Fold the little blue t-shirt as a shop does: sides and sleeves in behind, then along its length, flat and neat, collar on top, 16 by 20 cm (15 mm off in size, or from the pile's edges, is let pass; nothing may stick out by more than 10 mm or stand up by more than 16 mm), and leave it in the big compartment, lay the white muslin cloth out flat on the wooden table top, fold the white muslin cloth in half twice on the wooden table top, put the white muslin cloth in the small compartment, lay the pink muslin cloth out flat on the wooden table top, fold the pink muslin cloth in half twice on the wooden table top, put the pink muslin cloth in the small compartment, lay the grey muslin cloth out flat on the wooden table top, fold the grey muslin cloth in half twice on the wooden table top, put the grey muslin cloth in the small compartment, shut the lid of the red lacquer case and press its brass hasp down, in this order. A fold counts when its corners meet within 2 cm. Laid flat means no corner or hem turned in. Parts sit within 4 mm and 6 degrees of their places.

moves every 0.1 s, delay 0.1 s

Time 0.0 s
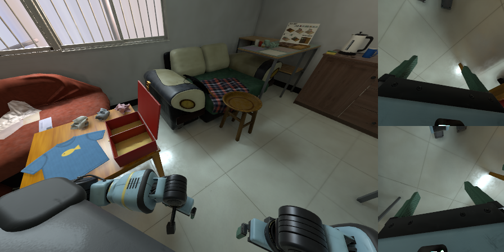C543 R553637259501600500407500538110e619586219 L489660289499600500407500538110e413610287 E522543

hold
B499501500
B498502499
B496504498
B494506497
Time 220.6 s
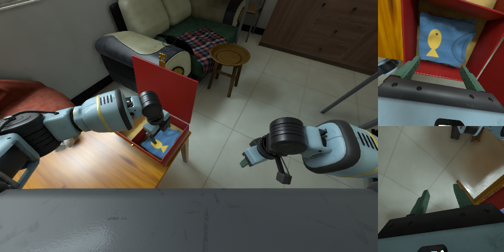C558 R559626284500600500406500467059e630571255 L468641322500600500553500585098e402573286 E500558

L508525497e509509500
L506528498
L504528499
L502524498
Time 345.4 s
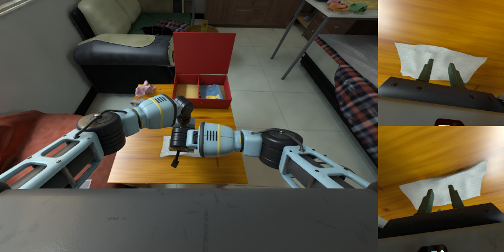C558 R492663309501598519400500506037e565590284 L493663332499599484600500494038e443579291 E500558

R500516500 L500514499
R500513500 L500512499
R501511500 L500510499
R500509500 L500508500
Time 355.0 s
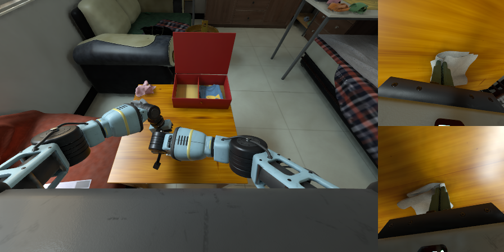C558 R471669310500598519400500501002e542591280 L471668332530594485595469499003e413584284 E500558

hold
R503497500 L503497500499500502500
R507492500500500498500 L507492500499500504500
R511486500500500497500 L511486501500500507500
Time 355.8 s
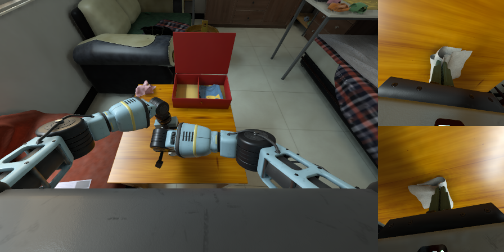C558 R478660310506598519400506501002e549587285 L478659332515597483599485499003e421577290 E500558

R516477501500496499500 L514477503499496507500
R516475503499494502500 L513475504500495505500e512484510
R517474505499494503500 L514473506500494503500
R516475506499494503500 L513475508500493503500
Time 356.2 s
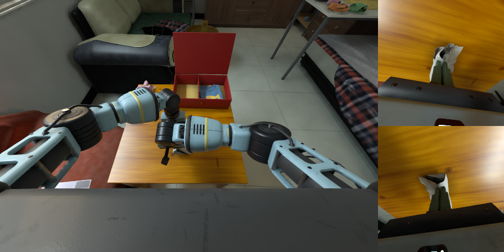C558 R485649311504598519400505494002e560582289 L484648333506598483600495505003e427571294 E500558

R515478507499493503500e524487507 L510478508500493503500
R514484508500492502500e522488506 L507484508500492502500
R514490509501491501500e518490504 L504489509501491501500
R513494510502489498500 L502494509502489498500
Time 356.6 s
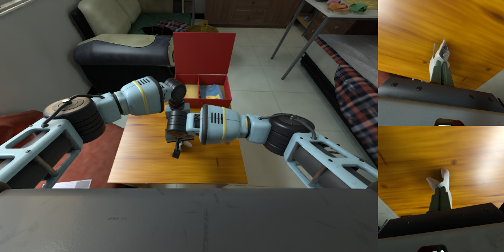C558 R492641315498598519401502483002e570577291 L489640336504598483599499517003e430567296 E500558

R513496511503486495500 L501496509503486495500
R512498511503485494500 L499498508503485494500
R511497512503485494500 L500497509504485494500
R512498514504485494500 L500498509504485494500
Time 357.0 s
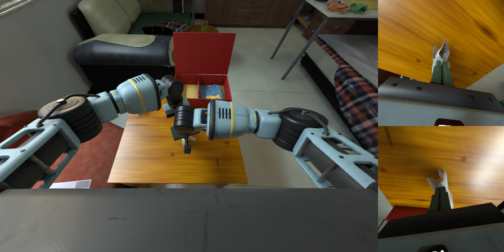C558 R497639320501597523407509463002e573573293 L489638340514598489593491536003e425568295 E500558

R512498515504485494500 L500498509504485494500
R511498515504486494500 L500498509504485494500
R511498516504486494500e505488504 L500499509504485494500
R510499516503485495500e505488504 L500499509504485494500e488501497
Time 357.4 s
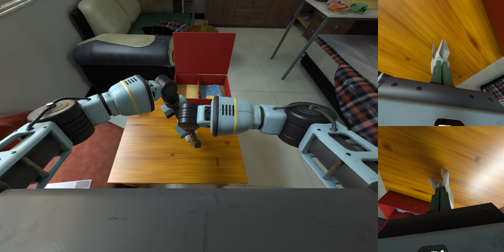C558 R502638326503595530419520445002e575569294 L489637344524597499581480555003e419570293 E500558

R509499517503485494500 L500499510504485494500e489500497
R508499516504485494500 L500499510503485494500
R507499516504485494500 L500499509504485494500
R507500516505486494500 L500499508506486494500
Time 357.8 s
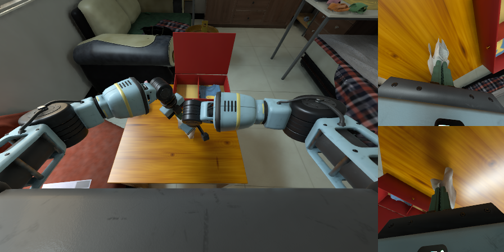C558 R506638334504593535436530429002e576565295 L489637348532594511564470571003e415571291 E500558

R506500516507487495500 L500500508507487495500
R505499516510488496500 L500501509509487496500
R505500516511489496500 L500501509511488496500
R505500516511489496500 L500501508511488496500
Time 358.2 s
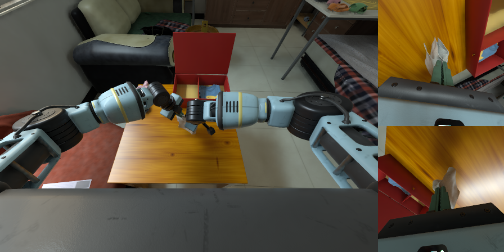C558 R508638341503588547454543422002e578564295 L490637352534589529546457578003e410574289 E500558

R505500517512489496500 L500500509511488496500
R505501516512489497500 L500501509511489496500
R505501517512489497500e506498500 L500501508512489497500
R505501517512489496500e504498500 L500501508512488497500
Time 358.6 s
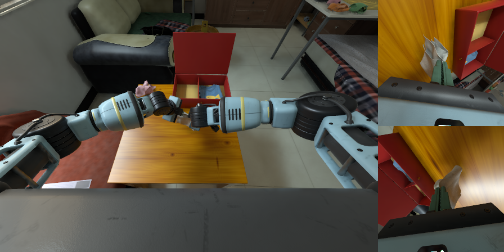C558 R510638348498579561470558424002e580563295 L490637355533581549530442576003e409579286 E500558

R505501518512489496500e505500499 L500501509512488496500
R504502518511489496500 L500501509512488496500
R504502518511489496500 L500502508512488496500e507517491
R504501517511490497500 L500501508511489497500e509516492
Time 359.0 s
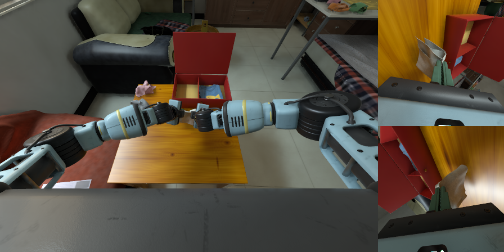C558 R511639355490568573487572432002e581564295 L490638359527569567513428568003e411586282 E500558

R503501516511491497500 L499502508510490497500e510517491
R502502513509493497500 L499502506508491498500
R502501509506495498500 L498501504506494499500
R502501504 L498501502503497500500
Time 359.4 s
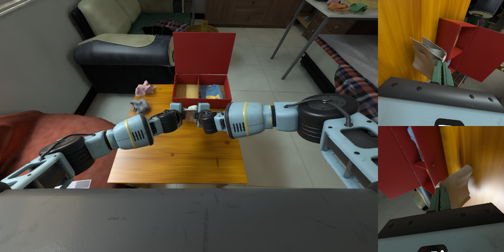C558 R512639361483558580499581441002e582566294 L490638362520558579502419559003e415592278 E500558

R502501502501500500500
L499500500500499500500
hold
hold
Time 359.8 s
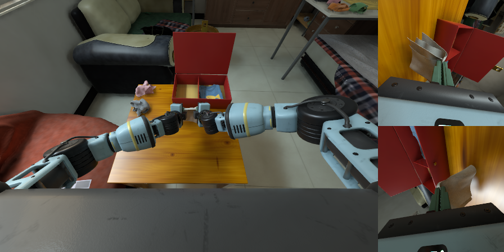C558 R512640362482557580500582443002e582566294 L490638362519556581500418557003e415593278 E500558

hold
hold
hold
hold
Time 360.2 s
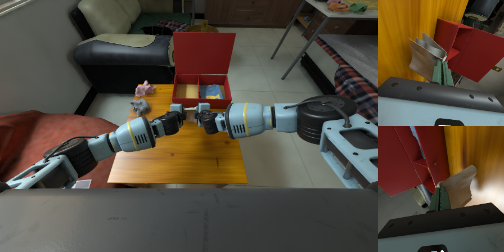C558 R512640362482557580500582443002e582566294 L490638362519556581500418557003e415593278 E500558

L498501501
hold
R502500500
R502502498502501500500 L498502498501500501500
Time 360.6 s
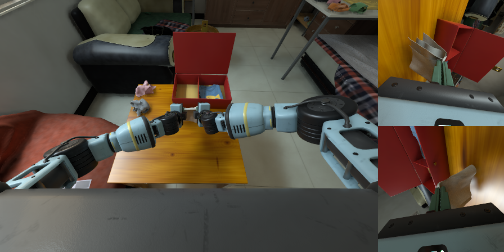C558 R512640362482557580500582443002e582566294 L490639362519556581500418557003e415593278 E500558

R502505496504501500500 L498505495503500501500
R502509492506501500500 L498510491506499501500
R503513489509501500500 L498513488509499500500
R503514486511501500500 L499514485511500500500
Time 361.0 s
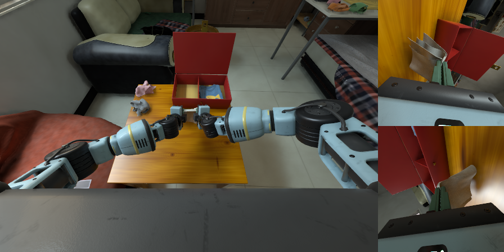C558 R512642359481551584500586448002e583572291 L490641359519551584500414551003e415597274 E500558

R503515485511501500500 L498515484511499500500
R502515484509501500500e496519492 L498515483508499501500
R503514483506502500500e496515493 L498514482505499501500
R502513483504502500500 L498514482504499500500
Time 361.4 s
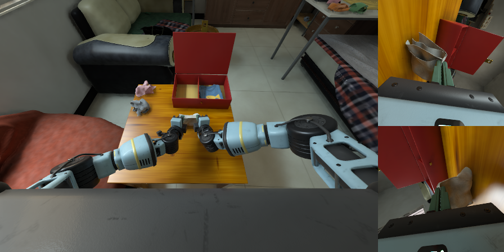C558 R512648352481539590500592461002e582580288 L491647352519539590500408539003e415604266 E500558

R502514483503501500500 L497514483504500500500
R503514483503501500500 L497514482
R503514482 L498514482501499501500e499505491
R503514482 L498514482
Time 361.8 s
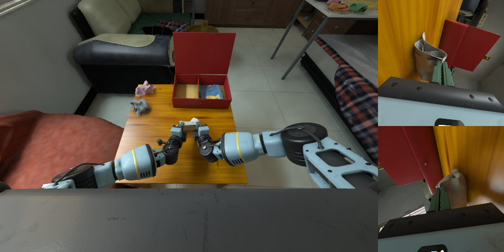C558 R512654344481535592500594465002e581586284 L490653344520534592500406535003e415608261 E500558

R502514483499501500500 L497514483498499501500
R502514482497501500500 L497514482
R502513482497501500500e499506496 L497513482497499501500
R503513482495501500500e500504498 L498513482495499501500
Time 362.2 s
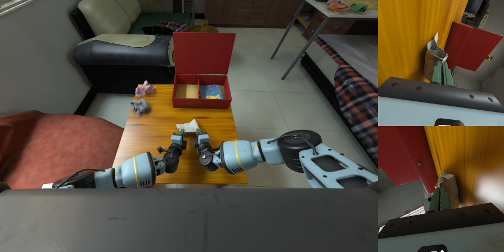C558 R511660336481537591500593463002e581589282 L490659336519536591500407537003e414610257 E500558

R502511484493501500500 L497512483493500501500
R502509487493501500500 L497509486493500501500
R502506491495502500500 L497507490494499501500
R503504495497502500500 L498505495
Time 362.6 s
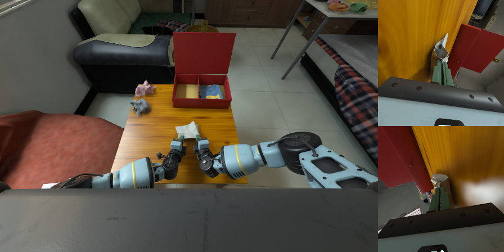C558 R511664329481545587500589455002e582590281 L490663330519544588500411545003e413611255 E500558

hold
L498501500
hold
R502501500500501500510 L498501500499500501510
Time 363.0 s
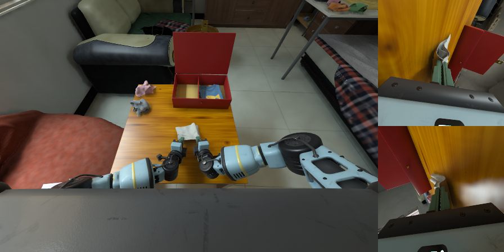C558 R511664329481546587500588453002e582590281 L490663329519546587500411546003e413611254 E500558

R502500501500501500505 L497500501499500501504
R500499501500500500506 L499499501500500500500
R500497501 L500498501500499500507
R500497501500500500512 L501498500500500500513
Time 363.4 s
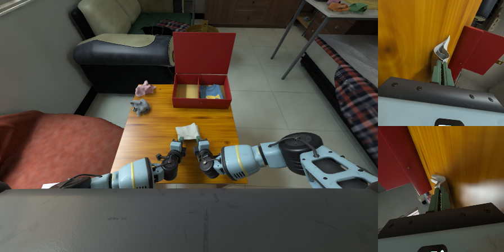C558 R512664329482546587500588453012e582590281 L489663329518546587500412547011e412610255 E500558

R500497497499501500500 L501497497499500500500
R499497492499501500503 L500497492
R500497485498500500500 L499497485498500500500
R500498479e505500498 L499498479498500500504e492500494
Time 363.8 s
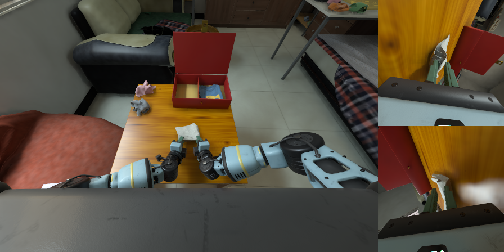C558 R512663325482548586500587451019e584589281 L490662325518548586500413549016e411611253 E500558

R501496482496500500500e505496501 L499495482496500500500
R501493489493500501500 L498492489493500500500
R504487495490500501500 L495486496490500500500
R507481497488500500500 L493480498488500500500
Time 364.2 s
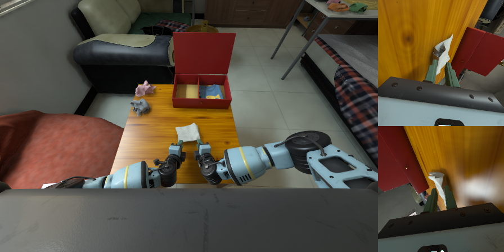C558 R513659320482556581499582443019e588586282 L488658320518556581500418557020e407609254 E500558

R509479499487500500500 L490479500487500501500
R511482499487500500503 L489484500487500501503
R511485500487500500500e516474507 L488490501487499499500
R511489500487500500503e513476506 L489497503486498497500
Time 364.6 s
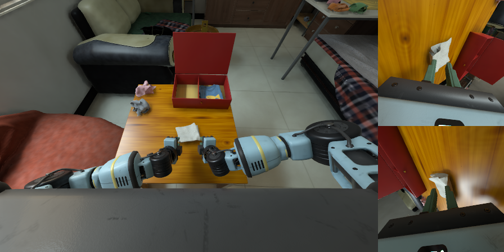C558 R518651320482571568499569428022e596575285 L484651320518571568500431572023e401603259 E500558

R511492501488500501500e512479504 L488500507486497497500
R512493503488501501500 L488501509486496497505
R513494504488501500500 L487501513486496497500
R513494505488501500504 L487502515486496497503
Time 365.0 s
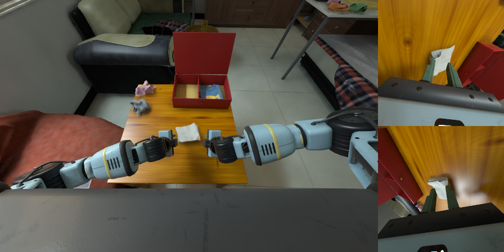C558 R523648321482582555498555417024e601566286 L478651324519583553492448585028e398598263 E500558

R514495506488501500500 L486502518487496496500
R514495506488501500500 L486502520487497496500
R514497507488501500500 L485504521487497497500
R514498508489500500500 L486504522487497497504
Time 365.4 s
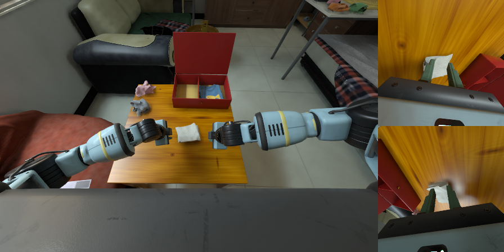C558 R529646323483591539497539408028e604558287 L472652332521591536485466593031e398593268 E500558

R512498506491500500500e502485502 L489504519490497498500
R509498504494501500503e501488502 L491503514493498499500
R504500502497500500500 L495502507496499499500
R501501501
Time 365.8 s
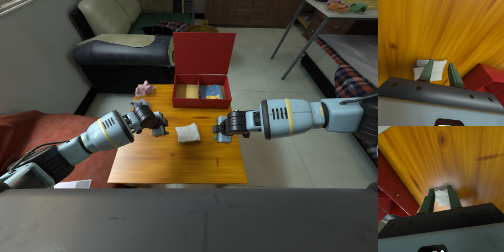C558 R533646325484594530497530405031e605554287 L468654338522594526481478596035e400591272 E500558

L500500501
L500500500
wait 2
R497500501498503501500
R494501502497507501504
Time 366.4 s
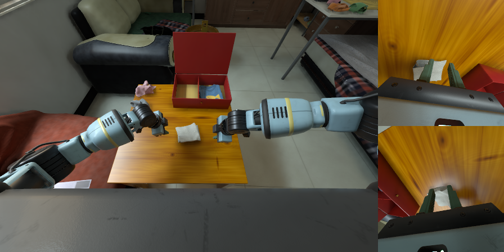C558 R533646326483594530496530405031e605554288 L468653339523594526481478596035e400591272 E500558

R490502503495511501500
R486503503494513502504
R485503504493515502500
R485504505493516502503
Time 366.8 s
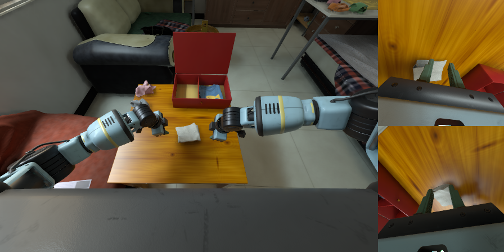C558 R528647327486596525479522405038e599556290 L468654339522594526481478596035e400591272 E500558

R484504505493517502500
R484505504492517502503
R484505504492516503500
R485505503493516502504e482506505
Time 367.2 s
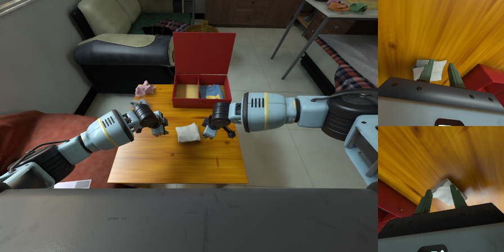C558 R521649329488598517455510411044e591561293 L468654339522594526481478596035e400591272 E500558

R485505503493517502500e482506504
R485505503493517502503e483508503
R486506502493516502500e483509502
R485507502494515502503e482508502
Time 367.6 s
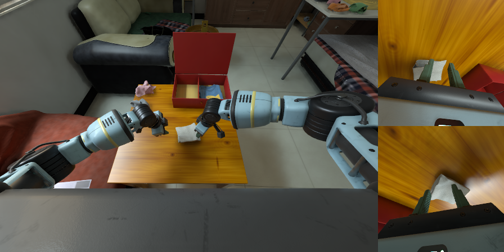C558 R515652330489599509433499426051e583564294 L468654338522594526481478596035e400591272 E500558

R484507503495515501500e480508502
R483508502496515499503
R483508502496514499500
R483508501496514500504
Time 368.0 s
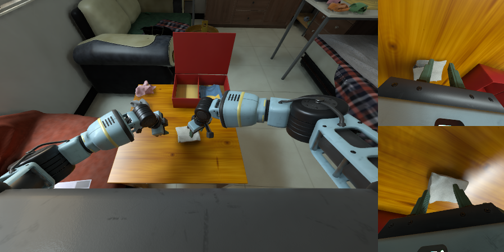C558 R508655331490599504418494443057e573568295 L468654339522594526481478596035e400591272 E500558

R485509501496514500500
R486509501496514499503
R489510501496514499500
R492510502497513500500
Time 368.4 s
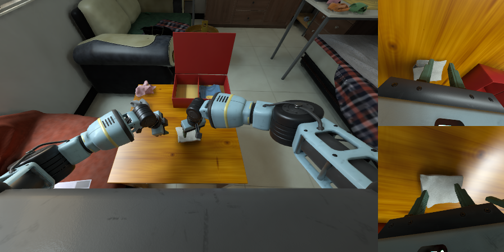C558 R501659332491600500408492463064e564572294 L468654339522594526481478596035e400591272 E500558

R496511501498510500500
R498510500498506500500
R500511500
R500511500
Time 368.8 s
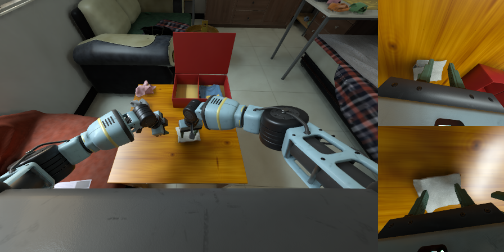C558 R500664332491600497403491475064e561575292 L468654339522594526481478596035e400591272 E500558

R501508498501500499500
R502506496501501498500
R504506495501501498500
R505506494500501498500
